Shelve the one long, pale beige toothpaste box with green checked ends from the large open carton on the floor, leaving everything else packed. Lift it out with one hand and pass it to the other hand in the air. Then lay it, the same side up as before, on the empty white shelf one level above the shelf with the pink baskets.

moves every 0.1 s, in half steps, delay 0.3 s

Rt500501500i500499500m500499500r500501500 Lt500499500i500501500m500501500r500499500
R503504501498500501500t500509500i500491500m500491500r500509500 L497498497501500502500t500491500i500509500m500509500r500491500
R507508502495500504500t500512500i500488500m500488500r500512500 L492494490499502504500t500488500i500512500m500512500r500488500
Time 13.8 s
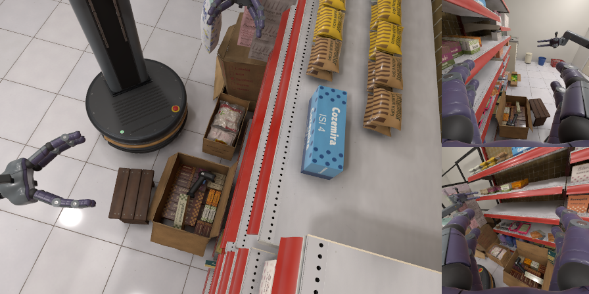C566 R421679308596507527525520405151t522413676i522587676m478587676r478413676e326682394 L524676442478507403403496522151t522588676i522412676m478412676r478588676e440697535

R514520504490498508500t500511500i500489500m500489500r500511500 L483488474499504511500t500489500i500511500m500511500r500489500
R522532507484498510500t500507499i500490499m500490499r500510499 L473482459500506519500t500492500i500511500m500511500r500489500
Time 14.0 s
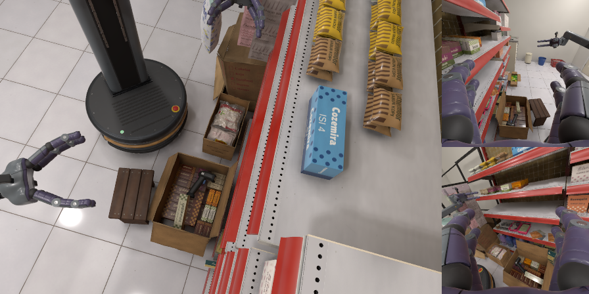C566 R421680308596507527525520405149t522416676i522584676m478584676r478416676e326682394 L524676442478507403403495522150t522585676i522415676m478415676r478585676e440697535

R531544510477498514500t500505500i500489500m500489500r500511500 L462476443500508525500t500495500i500511500m500511500r500489500
R538554512472496518500t500505500i500489500m500489500r500511500 L453470431500512530500t500495500i500511500m500511500r500489500
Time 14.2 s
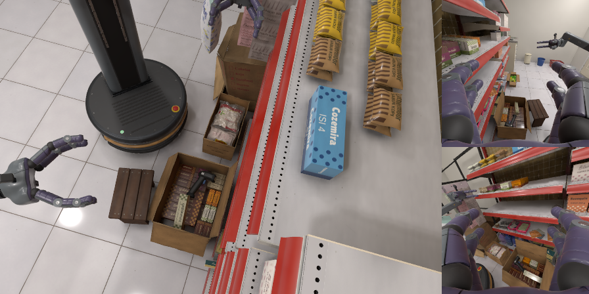C566 R423682309596511528526517405131t522425676i522575676m478575676r478425676e327682394 L522675440476506403403492523132t522576676i522424676m478424676r478576676e440697535

R541558514470494519500t500507500i500488500m500488500r500512500 L449466426501514534500t500494500i500511500m500511500r500489500
R542562513470494519500t500508500i500489500m500489500r500511500 L451466424503514533500t500493500i500511500m500511500r500489500
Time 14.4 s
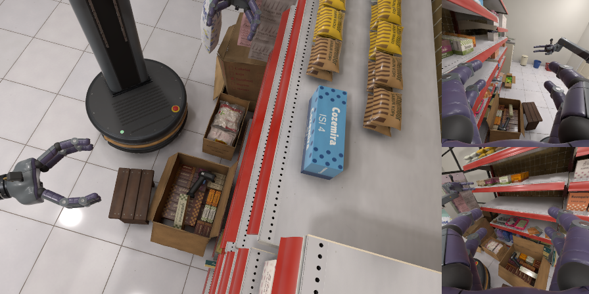C566 R426687310595518527526510404121t522428676i522569676m478569676r478431676e327682394 L518672433473504404405482526121t522571676i522431676m478431676r478569676e440698533

R543560515469494519500t500508500i500489500m500489500r500511500 L450466422503514533500t500492500i500511500m500511500r500489500e517514469
R541560514469494519500t500508500i500488500m500488500r500512500 L452464421505514532500t500492500i500512500m500512500r500488500e521516461
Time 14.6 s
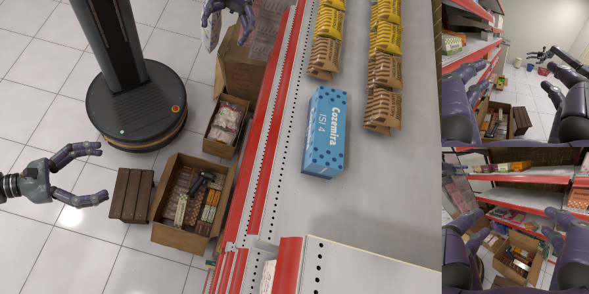C566 R430694311592527527528502404110t522432676i522562676m478562676r478438676e328682393 L512668425467501405410471531111t522568676i522438676m478438676r478562676e442699531

R539560514470492519500t500509500i500488500m500488500r500512500 L454464423507514532500t500491500i500512500m500512500r500488500
R539560514470490519500t500509500i500495500m500495500r500505500 L454464423507516532500t500491500i500505500m500505500r500495500
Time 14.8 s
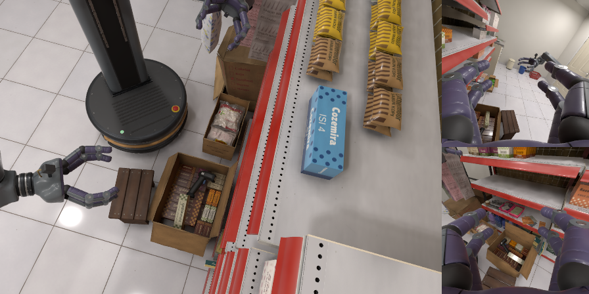C566 R435701313589537526530492405098t522437676i522555676m478555676r478445676e329683393 L506665417462497407416459535100t522563676i522444676m478444676r478556676e444701528

R539560514470490519500t500509500i500495500m500495500r500505500 L456466422507518532500t500491500i500505500m500505500r500495500
R539560516470490519500t500510500 L458466419508518529500t500491500e536514445
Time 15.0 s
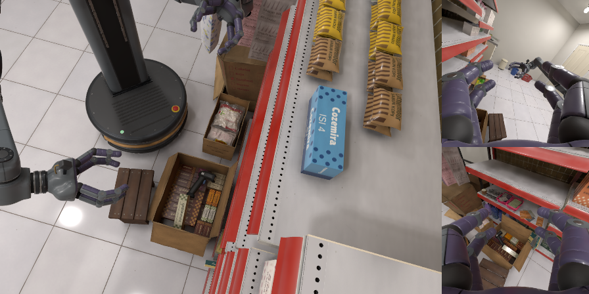C566 R439708314586546524534484407085t522443676i522548676m478548676r478453676e330683393 L500661408458495409423448538087t522558676i522452676m478452676r478548676e447702524

R539560516470488519500t500503500i500492499m500492499r500508499 L459466419510518528500t500497499i500507499m500507499r500493499e536512439
R539560516470488519500t500515498i500475495m500476495r500524495 L460466421512518528500t500486498i500524495m500524495r500476495e539508436
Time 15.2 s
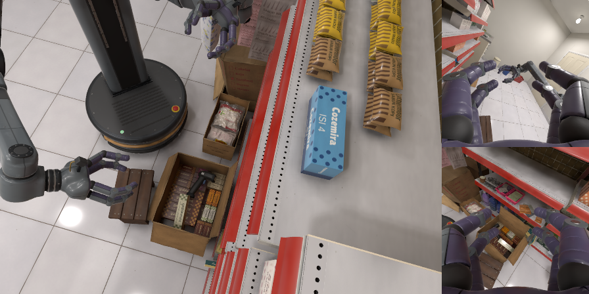C566 R443715315581554522540477411077t522449676i522545676m478545676r478455676e332683393 L495657400452492412433439542078t522552676i522454676m478454676r478546676e451704519

R537562517470488519500t500503500i500497500m500497500r500503500 L463468422514518527500t500496499i500505499m500505499r500495499
R537562517473488520500t500501500i500507501m500507501r500493501 L464468421515518526500t500499500i500493501m500493501r500507501
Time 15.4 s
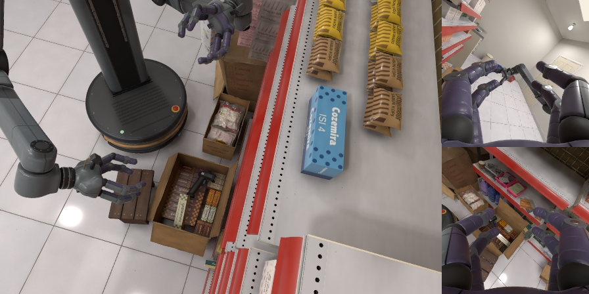C566 R447720317577560520544472415071t522453676i522543676m478543676r478457676e333684393 L491654393449490415441432544072t522548676i522456676m478456676r478544676e453705516

R537560517473486520500i500514502 L466468421517520526500t500504501
R537560517473486520500 L469470422519520523500e543492422
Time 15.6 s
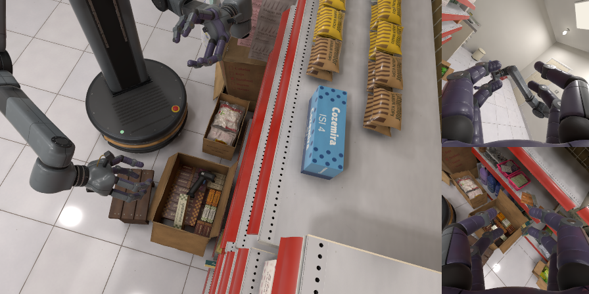C566 R452729319571569516552465422048t522461675i522529674m478529674r478471674e336684392 L486649383442488419454423544051t522540675i522470673m478470673r478530673e460706505

R536562519473486520500 L472472425520520521500e538488421
R536562519473486520500 L473472427524518519500e541482422
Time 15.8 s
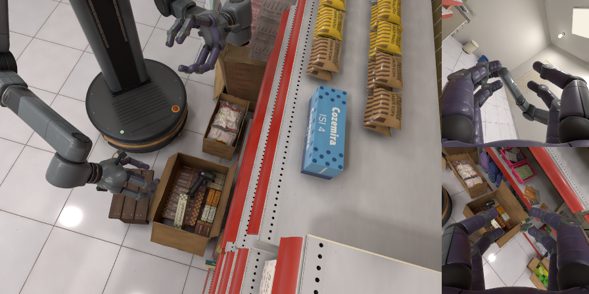C566 R455736320564576513559461429063t522458676i522540676m478540676r478460676e339685391 L481646374437488423466416542065t522543675i522459676m478459676r478541676e465705497

R536562519473484520500 L473474429525518517500
R536562519473484520500 L475478433526516514500
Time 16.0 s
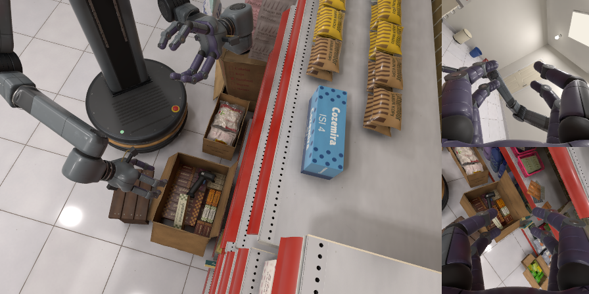C566 R458741321559580509564460435065t522457676i522542676m478542676r478458676e341685391 L479643368433488426473412539067t522544676i522457676m478457676r478543676e467705493

R538560519474484522500 L477480434530514513500
R537562521476484521500 L479482438533512510500
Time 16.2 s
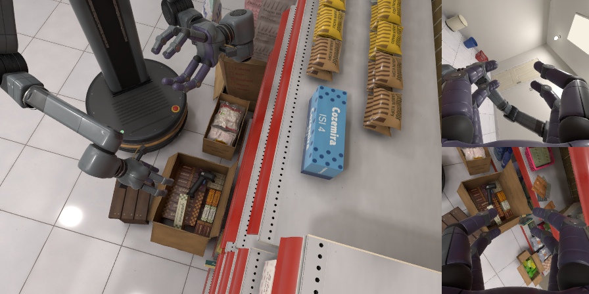C566 R463750324551586504573459445066t522457676i522542676m478542676r478458676e347686391 L474640359428490432484406530068t522544676i522457676m478457676r478543676e474702480

R535562522476486521500 L479486446534510507500e534464440
R534564524476486523500 L481488451534508505500
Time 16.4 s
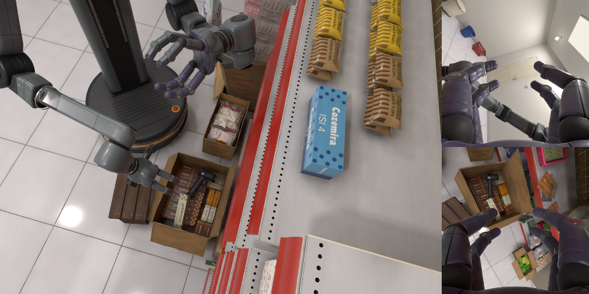C566 R467757325544590498579460454066t522457676i522542676m478542676r478458676e352687391 L471638351424494435491403520068t522544676i522457676m478457676r478543676e478698473

R533556522478486522500 L481490458531506504500
R529548517481488519500 L484494465528504501500
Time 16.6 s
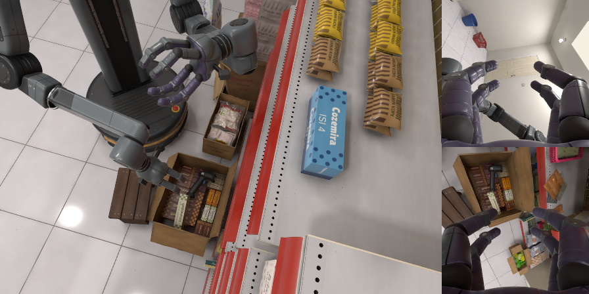C566 R471764327537593493585463462066t522457676i522542676m478542676r478458676e357687391 L469637345421500439494400508068t522544676i522457676m478457676r478543676e482694466

R521536512486492513500 L490496476520502502500
R511522509492494507500 L493496486511500501500
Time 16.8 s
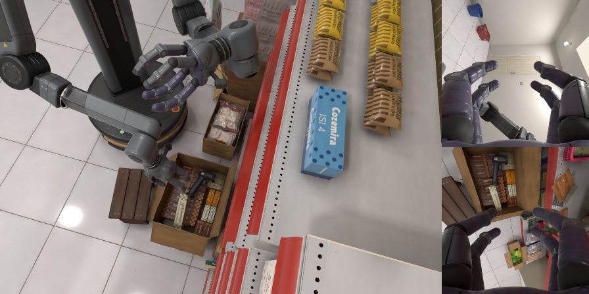C566 R474771329529595487590468470066t522457676i522543676m478542676r478458676e364688392 L466636341419506441496400496068t522544676i522457676m478457676r478543676e485691461

R504510507497498503500 L496498493506500500500
R501504502
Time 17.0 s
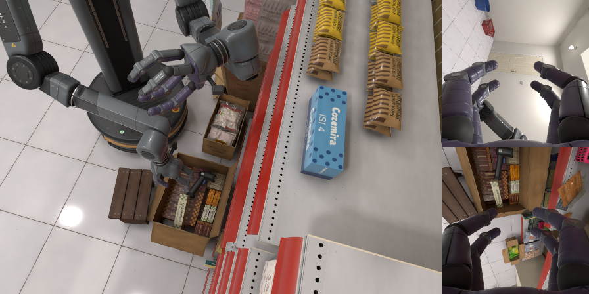C566 R477775330524595483593472475066t522457676i522543676m478542676r478458676e368688393 L465635338419510443496401488068t522544676i522457676m478457676r478543676e487688458

hold
R500500500500500500500
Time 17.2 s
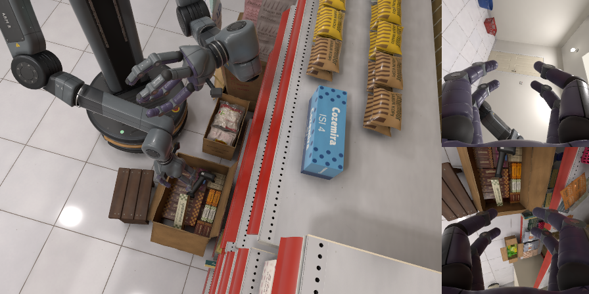C566 R477776331523596482593473477066t522457676i522543676m478542676r478458676e370688393 L465635337418512443496401485068t522544676i522457676m478457676r478543676e488687457

hold
R500500500 L498502501
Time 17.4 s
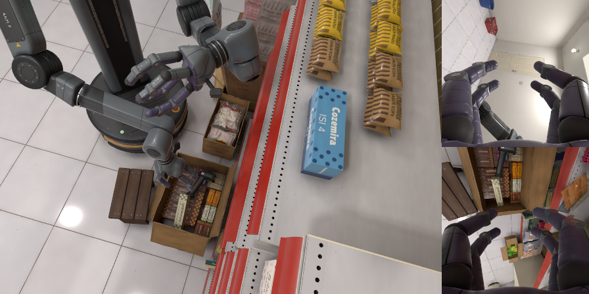C566 R477777331523596482593473476066t522457676i522543676m478542676r478458676e370688393 L465635337418512443496401485068t522544676i522457676m478457676r478543676e488687457

R500506500e499506496 L498508501e497508499
R500516500e499516496 L500516500e497518499
R500524500e499526498 L502524499e500526500
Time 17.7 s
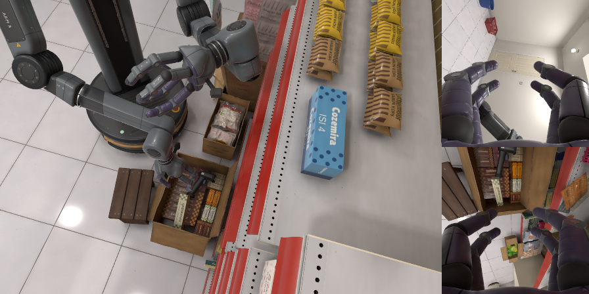C566 R477777331523596482593473477066t522457676i522543676m478542676r478458676e370688393 L465635337419512443496401485068t522544676i522457676m478457676r478543676e488687457

R500530500e500532500 L500530500e500532500
R500538500e500538500 L501536502e500538500
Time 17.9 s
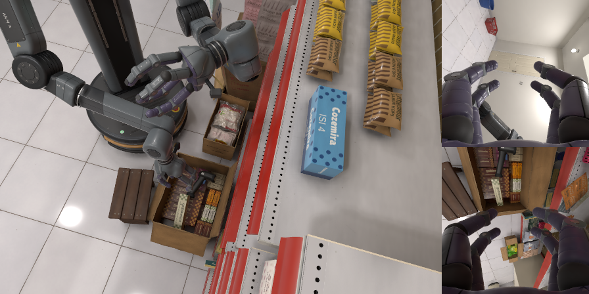C566 R477778331523596482593473477066t522457676i522543676m478542676r478458676e370689393 L464637337419512443496401485068t522544676i522457676m478457676r478543676e488689457

R500544500e501542502 L501544502e499542503
R500550500e503542503 L500552500e499544504
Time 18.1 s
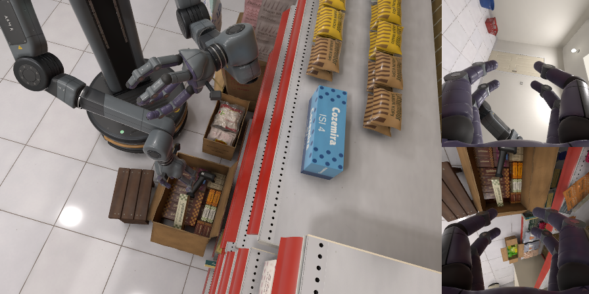C566 R477781331523596482593473477066t522457676i522543676m478542676r478458676e370693393 L465640337419512443496401485068t522544676i522457676m478457676r478543676e488692457

R500548500e503540501 L500548500e499542503
R500542500e500540500 L500540500e500540500
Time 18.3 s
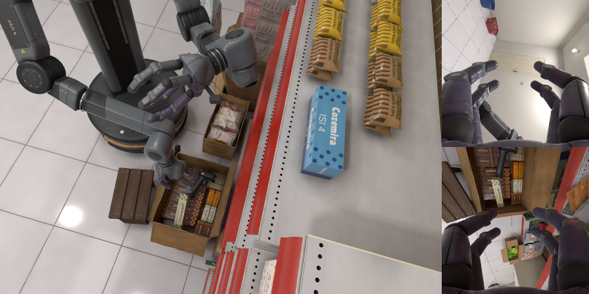C566 R477785331523596482593473477066t522457676i522543676m478542676r478458676e370697393 L465644337419512443496401485068t522544676i522457676m478457676r478543676e488697457

R500538500e500540500 L498536501e500540500
R500540500e500540500 L498538501e500540500
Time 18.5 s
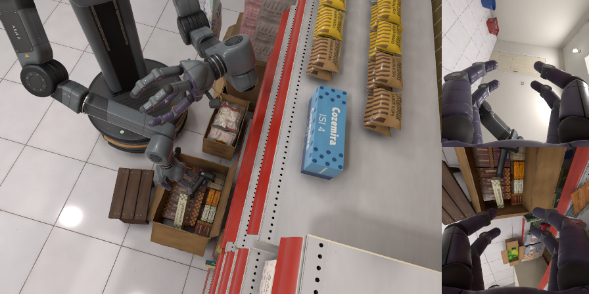C566 R477791331523596482593473477066t522457676i522543676m478542676r478458676e371702393 L465650337419512443496401485068t522544676i522457676m478457676r478543676e487702457

R501540502e500540500 L500542500e500540500
R501538502e498540501 L500540500e500540500
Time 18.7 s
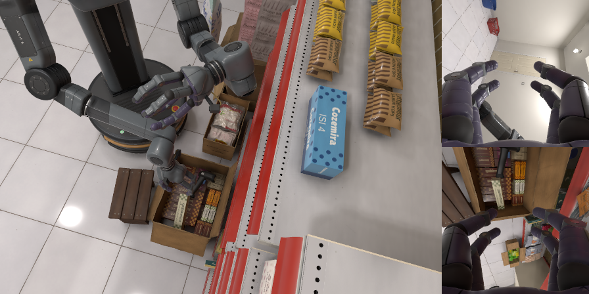C566 R477795331523596482593473477066t522457676i522543676m478542676r478458676e371706393 L465654337419512443496401485068t522544676i522457676m478457676r478543676e488706457

R500540500e500540500 L500540500e500540500
R499540498e500540500 L500538500e500540500
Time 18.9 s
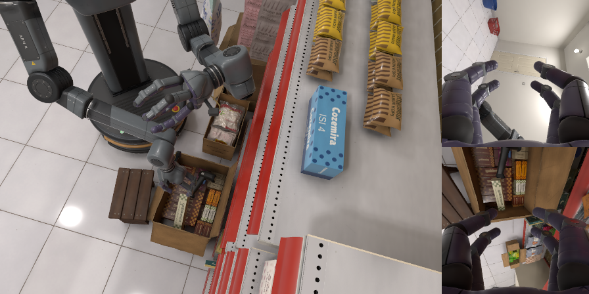C566 R477799331523596482593473477066t522457676i522543676m478542676r478458676e371708393 L464658337419512443496401485068t522544676i522457676m478457676r478543676e487708457

R500538500e498540501 L500538500e501540497
R501540502e498542501 L500540500e500540500
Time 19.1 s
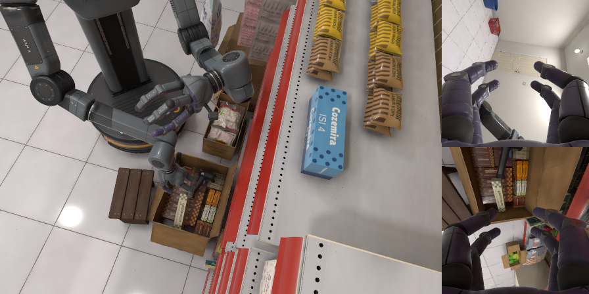C566 R477804331523596482593473477066t522457676i522543676m478542676r478458676e371715393 L465663337419512443496401485068t522544676i522457676m478457676r478543676e487715457

R500540500e500542500 L500540500e500540500
R500542500e500542500 L500542500e500542500
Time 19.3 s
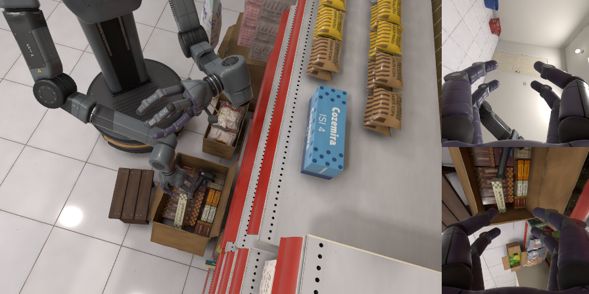C566 R477809331523596482593473477066t522457676i522543676m478542676r478458676e371719393 L465668337419512443496401485068t522544676i522457676m478457676r478543676e488719457

R500540500e500542500 L500540500e500542500
R500542500e500542500 L500542500e500542500
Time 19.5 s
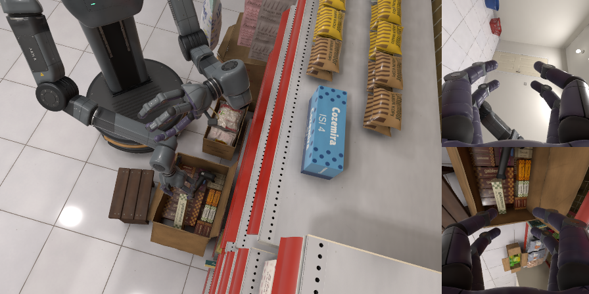C566 R477812331523596482593473477066t522457676i522543676m478542676r478458676e370722393 L465671337419512443496401485068t522544676i522457676m478457676r478543676e488722457

R500540500e500542500 L500540500e500542500
R500542500e500542500 L500542500e500542500
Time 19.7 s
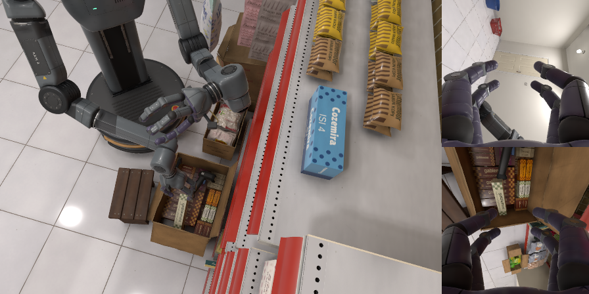C566 R477818331523596482593473477066t522457676i522543676m478542676r478458676e371729393 L465677337419512443496401485068t522544676i522457676m478457676r478543676e488729457

R500542500e500542500 L500542500e500542500
R500540500e497542499 L501540502e500542500
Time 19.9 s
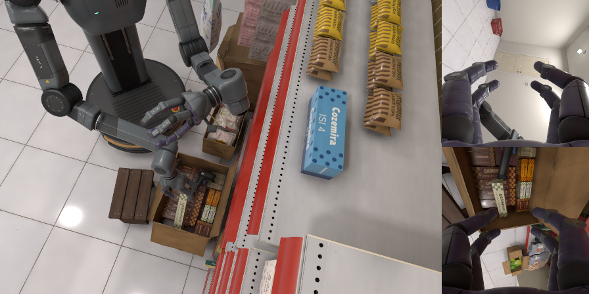C566 R477823331523596482593473477066t522457676i522543676m478542676r478458676e371733393 L465681337419512443496401485068t522544676i522457676m478457676r478543676e488733457

R500542500e498542501 L501542502e500542500
R500542500e500542500 L498542501e500542500
